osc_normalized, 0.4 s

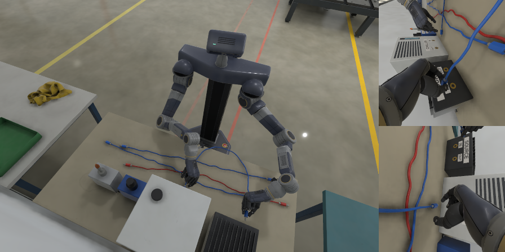R 607 36 53, 50 -31 -81, 53 85 0, 29, tips 15 16 124, 15 78 125, 6 43 74, -10 40 66, -21 39 60. L 657 364 104, 74 0 -67, -1 100 0, 4, tips 16 -34 124, 16 -60 126, 6 -45 62, -10 -43 56, -22 -42 51. Base. Camera 945 148 1058, -55 -19 -81, -37 93 4

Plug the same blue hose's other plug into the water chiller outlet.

[0.004, -0.003, 0.063, 0.097, 0.168, 0.001, 0.39, 0.000, 0.000, 0.000, 0.000, 0.000, 0.000, 0.000, 0.000, 0.000, 0.000, 0.000, 0.000, 0.000, 0.000, 0.000, 0.000, 0.000, 0.000, 0.000, 0.000, 0.000, 1.00, 0.000, 0.000, 0.000, 0.000, 0.000, 0.000, 0.000, 0.000, 0.000, 0.000, 0.000, 0.000, 0.000, 0.000, 0.000, 0.000, 0.000, 0.000]
